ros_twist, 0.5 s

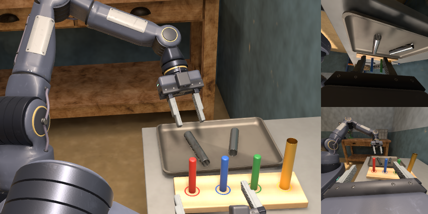R 454 -85 145, -7 99 -7, 99 8 10, 110. L 463 258 78, 19 -73 -65, 97 25 1, 50. Camera 336 -626 671, 5 85 -53, 100 -8 -3

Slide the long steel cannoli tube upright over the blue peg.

right_twist: {linear: {x: 0.000, y: 0.000, z: 0.000}, angular: {x: 0.00, y: 0.00, z: 0.00}}
right_gripper: {position: 0.110}
left_twist: {linear: {x: 0.007, y: -0.010, z: -0.011}, angular: {x: 0.02, y: 0.02, z: -0.05}}
left_gripper: {position: 0.050}
